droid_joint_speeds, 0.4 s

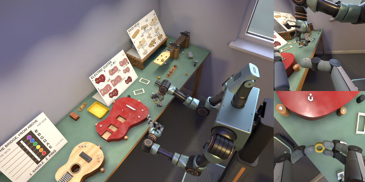R joints 24 -8 91 -7 -97 40, 598 -186 64, 30 1 -95, 74 -64 22, 17, tips 0 -19 129, 12 15 130, -12 16 130. L joints 10 -1 86 79 -91 -6, 477 2 111, 1 -98 -18, -98 3 -20, 56, tips 0 -28 109, 12 -102 130, -12 -100 131. Torso joints 712. Base. Camera 143 877 1497, 34 -58 -74, -89 -45 -6

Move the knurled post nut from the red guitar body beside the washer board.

[-0.44, 0.08, 0.77, 0.07, 0.24, -1.13, 0.98, 0.000, 0.000, 0.000, 0.000, 0.000, 0.000, 0.000, 0.000, 0.000, 0.01, 0.00, -0.01, 0.00, 0.00, 0.00, 0.55, 0.000, 0.000, 0.000, 0.000, 0.000, 0.000, 0.000, 0.000, 0.000, 0.000, 0.000, 0.000, 0.000]
